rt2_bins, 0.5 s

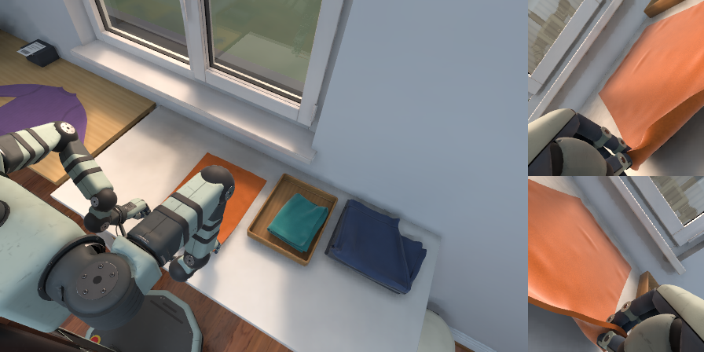R 360 -172 48, 22 -1 -97, 97 5 22, 0, tips 16 39 102, 18 45 105, 7 44 104, -11 40 102. L 344 97 48, 22 1 -97, -97 6 -22, 0, tips 15 -43 101, 19 -50 108, 4 -32 99, -10 -39 102. Base. Camera 57 -481 1028, 55 25 -80, 50 -86 7

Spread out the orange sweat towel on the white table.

0 115 127 115 128 130 128 255 128 128 128 128 128 128 128 128 128 128 128 128 115 128 114 129 130 128 255 128 128 128 128 128 128 128 128 128 128 128 128 128 128 128
